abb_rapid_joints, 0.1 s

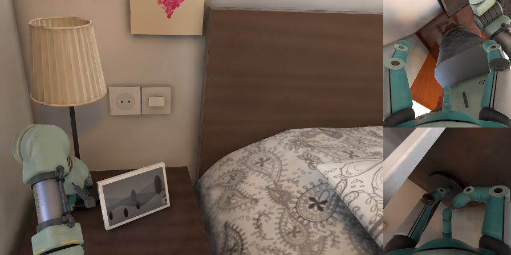R joints 40 -4 -13 87 128 122 50, 648 -153 39, 49 -14 -86, -7 98 -21, 10, tips 0 0 147, 17 10 108, -17 10 108. L joints 119 16 -76 114 -96 120 -27, 313 19 363, 0 0 -100, 0 -100 0, 142, tips 0 82 147, 71 -41 147, -71 -41 147. Torso joints 93. Camera -26 -278 563, 87 -18 -46, -17 -98 5
T_ROB_R: MoveAbsJ [39.5,-4.4,-12.6,86.6,127.6,122.0,50.2], vmax, fine, tool0;
T_ROB_R: g_MoveTo 10.1;
T_ROB_R: Set_thumb [0.0,0.2,146.6];
T_ROB_R: Set_index [16.9,9.7,108.1];
T_ROB_R: Set_middle [-16.8,9.7,108.3];
T_ROB_L: MoveAbsJ [119.3,16.1,-75.9,114.0,-95.9,120.0,-27.2], vmax, fine, tool0;
T_ROB_L: g_MoveTo 142.1;
T_ROB_L: Set_thumb [0.0,82.0,146.6];
T_ROB_L: Set_index [71.1,-41.0,146.5];
T_ROB_L: Set_middle [-71.1,-41.0,146.5];
Set_torso [92.9];

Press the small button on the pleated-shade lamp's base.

T_ROB_R: MoveAbsJ [39.0,-4.5,-12.3,86.5,128.0,120.9,50.7], vmax, fine, tool0;
T_ROB_R: g_MoveTo 10.4;
T_ROB_R: Set_thumb [0.0,-0.5,146.5];
T_ROB_R: Set_index [17.0,9.7,108.0];
T_ROB_R: Set_middle [-16.9,9.7,108.2];
